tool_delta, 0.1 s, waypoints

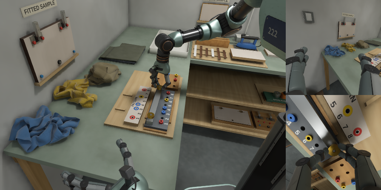R 105 564 830, 0 100 0, -72 0 69, 23, tips 0 -20 145, 12 20 146, -12 20 147. L -99 406 276, -71 7 70, 70 5 71, 126, tips 0 75 145, 12 -74 147, -12 -74 147. Base. Camera 635, 2 60 80, 100 -3 0

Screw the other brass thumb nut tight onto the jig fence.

R499500499500500582485t500507498i500495499m500494498 L500501499500500500500 B500500500
